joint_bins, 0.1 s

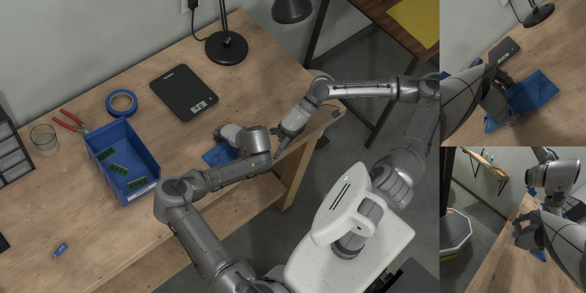R joints 30 87 -45 119 126 -50 -70, 453 -326 37, 0 18 -98, 2 98 18, 0, tips 27 86 102, 31 118 131, 5 43 71, -10 41 64. L joints 79 8 -91 93 38 -84 107, 580 -192 17, 1 0 -100, -100 5 -1, 70, tips 11 -7 134, 25 -93 135, 7 -93 135, -11 -92 131. Torso joints 751. Base. Camera -20 543 1586, 34 -38 -86, -68 -73 5

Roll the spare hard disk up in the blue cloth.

128 128 128 129 127 129 129 0 128 128 128 128 128 128 128 128 128 128 128 128 127 128 128 134 127 123 131 135 128 128 128 128 128 128 128 128 128 128 128 128 128 128 128 128
